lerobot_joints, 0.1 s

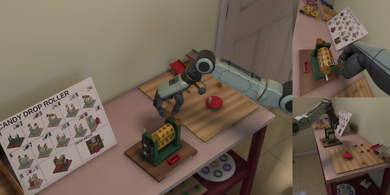R joints -27 17 95 8 -76 -12, 595 315 173, 0 1 -100, 77 64 0, 16, tips 19 38 148, 31 74 150, 7 73 149, -13 52 68. Torso joints 829. Base. Camera -198 1321 1358, 51 -56 -66, -74 -67 0
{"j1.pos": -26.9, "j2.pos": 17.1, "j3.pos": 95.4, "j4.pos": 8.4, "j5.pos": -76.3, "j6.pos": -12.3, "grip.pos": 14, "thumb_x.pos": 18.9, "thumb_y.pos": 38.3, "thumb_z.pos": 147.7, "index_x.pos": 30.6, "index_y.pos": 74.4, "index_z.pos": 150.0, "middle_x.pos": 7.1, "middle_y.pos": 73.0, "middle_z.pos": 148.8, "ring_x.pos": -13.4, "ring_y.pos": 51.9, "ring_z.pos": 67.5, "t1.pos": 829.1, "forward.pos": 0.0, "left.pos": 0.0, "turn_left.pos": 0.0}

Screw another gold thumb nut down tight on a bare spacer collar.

{"j1.pos": -31.3, "j2.pos": 16.2, "j3.pos": 96.7, "j4.pos": -4.5, "j5.pos": -76.0, "j6.pos": 6.9, "grip.pos": 1, "thumb_x.pos": 23.8, "thumb_y.pos": 63.6, "thumb_z.pos": 138.8, "index_x.pos": 28.0, "index_y.pos": 58.5, "index_z.pos": 144.5, "middle_x.pos": 7.1, "middle_y.pos": 61.7, "middle_z.pos": 143.6, "ring_x.pos": -13.4, "ring_y.pos": 52.0, "ring_z.pos": 67.6, "t1.pos": 829.2, "forward.pos": 0.0, "left.pos": 0.0, "turn_left.pos": 0.0}
